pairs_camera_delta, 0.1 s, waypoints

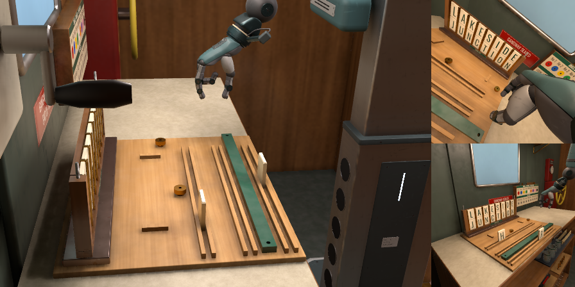R -5 -123 1293, -2 95 30, -99 2 -14, 25, tips 15 19 124, 15 75 126, 6 44 74. Base. Camera 597, 3 -90 -43

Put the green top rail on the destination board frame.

position x=+38 y=+65 z=+41 rotation rx=+0.0 ry=+0.1 rz=-0.4 grip=-1 thumb thumb_x=+0 thumb_y=-1 thumb_z=+0 index index_x=+0 index_y=+0 index_z=+0 middle middle_x=+0 middle_y=+0 middle_z=+0 | base forward=+1 left=+0 turn_left=+0.0
